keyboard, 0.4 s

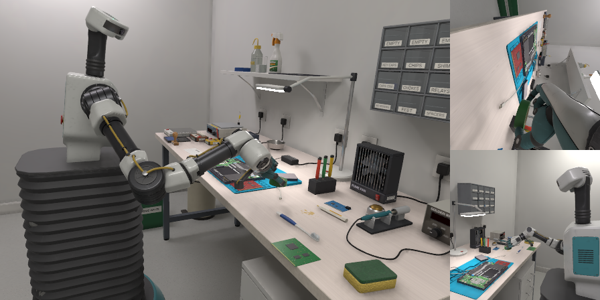R 200 383 1040, 74 62 27, -35 1 94, 37, tips 15 11 115, 15 81 115, 6 45 63, -10 43 56, -22 42 51. Camera 460, 1 26 97, 100 -4 0

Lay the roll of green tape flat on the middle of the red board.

> a52 f2 w72 q20 x15
